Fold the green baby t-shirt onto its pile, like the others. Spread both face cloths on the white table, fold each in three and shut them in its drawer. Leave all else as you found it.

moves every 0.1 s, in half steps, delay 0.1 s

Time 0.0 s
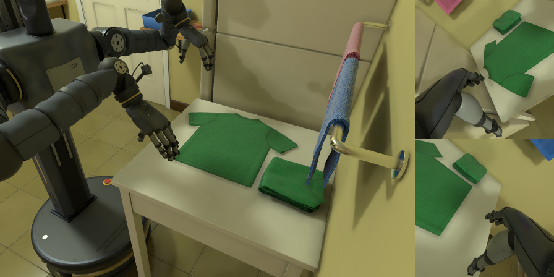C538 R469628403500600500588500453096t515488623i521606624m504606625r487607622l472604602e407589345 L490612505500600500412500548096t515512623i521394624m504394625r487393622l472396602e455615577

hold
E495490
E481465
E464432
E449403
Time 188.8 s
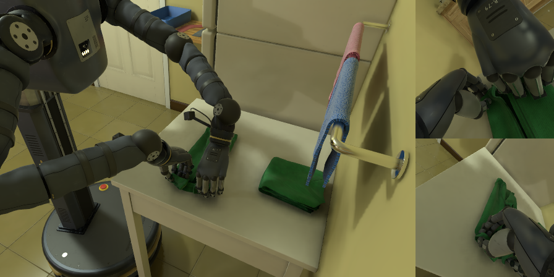C538 R479653398506600497544500590003t517541622i521559625m504559625r487556621l473557609e406597328 L503653388501600501535498594002t516458622i521440625m504440624r488444622l472442609e479587477

R498502500 L502502502
R498498500 L502498502
R500494498 L502496500
R500490500r500499500 L500492500
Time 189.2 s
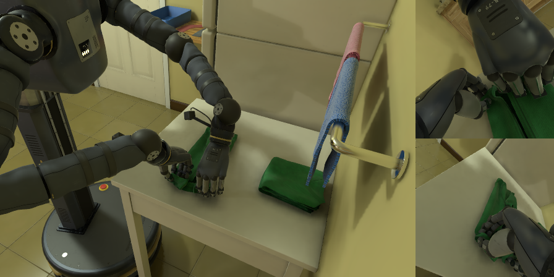C538 R479653398506600497544500590003t517541622i521559625m504559625r487556621l473557609e406597328 L503652388501600502535498594002t515458622i521440625m504440624r488444622l472442609e479587477

R500488500 L500488500l500501500
R500490500t500512496 L500488500
R502492500 L500492500
R502494500i499491497l500499500 L500494498
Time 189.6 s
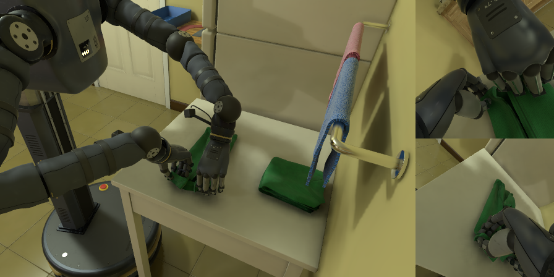C538 R479651398506600497544500590003t517541622i522559625m504559625r487556622l473557609e406596328 L503650388501600502535498594002t515458622i521441625m504440624r488444622l472442609e480586478

R501496496500502500500i499490497m500496498r500498500 L499496494
R500496490 L498496488
R500498484500502500500 L499498482
R503498480500504500500t500513495 L499498480
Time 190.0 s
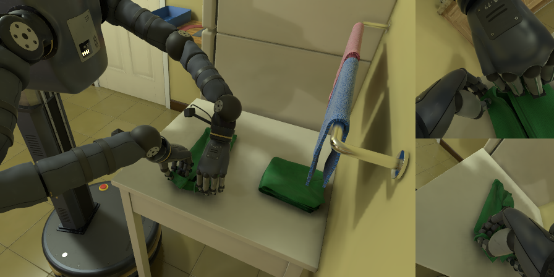C538 R479650397506600497545500589003t517541623i521559625m504559625r487555622l473556609e405595327 L503649387501600502535498594002t515458622i521441625m504440624r488444622l472443609e479585476

R503498478m500496499 L499498482
R501498480498502500500l499499500 L500500488
R500500488 L499500494
R501500496i499489497m500495498
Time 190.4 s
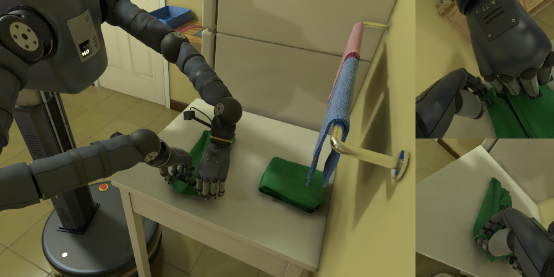C538 R480649392506600496547501588003t516541623i521559625m504559625r487554622l472556609e403593326 L503649383501600502535498594002t515458622i521441625m504440624r488444622l472443609e476585471

hold
Rr501499500
Rr501498500l500499500
R500498500t501514494
R500490502502498500500 L500490502
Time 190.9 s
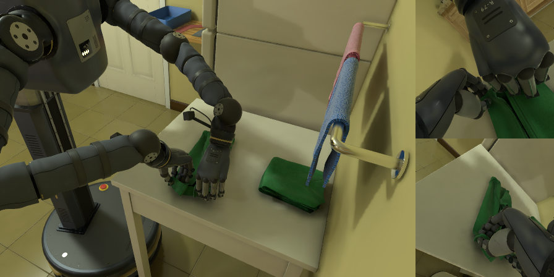C538 R480649391506600496547501588003t516540623i521558626m504558625r488553622l472555609e403593326 L503649382501600502535498594002t515458622i521441625m504440624r488444622l472443609e476585471

R499482504 L501482504500498500500
R501476506502496498500 L503476505
R503474509502496498500 L501476506500498500500
R503472509502496498500 L503474507502496500500
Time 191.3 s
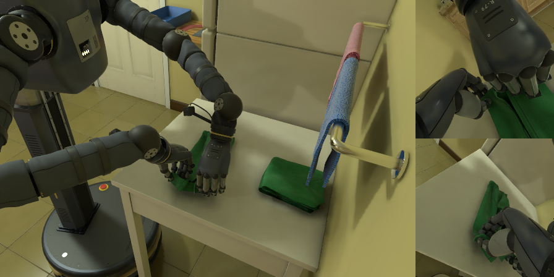C538 R480645393507600498545499590003t516540623i521558626m504558625r488553622l472554609e404591326 L503644383501600502533498594002t515458622i521441625m504440624r488444622l472443609e479583474

R502472510502494500500 L505472509
R504472511502494500500 L504472511500496500500
R506472513502494498500 L504472513500496500500
R505474517504496499500 L506472515502498500500e514478516
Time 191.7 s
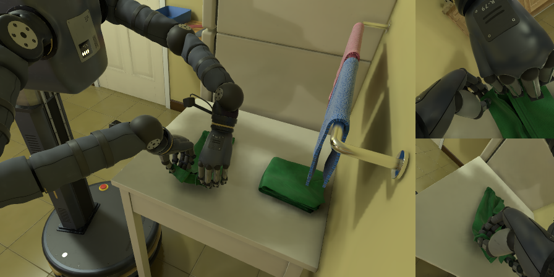C538 R481638395507600500541497591003t516540623i521558626m504558625r488553622l472554609e406591326 L504638386501600503531497595002t515458622i521441625m504440624r488444622l472443609e482580478

R505472519507498497500 L506474515506500499500e510472512
R507472521507498497500 L507472519507500497500
R510472526507498497500 L510472526506500499500
R511472530507500497500 L511474532508500499500
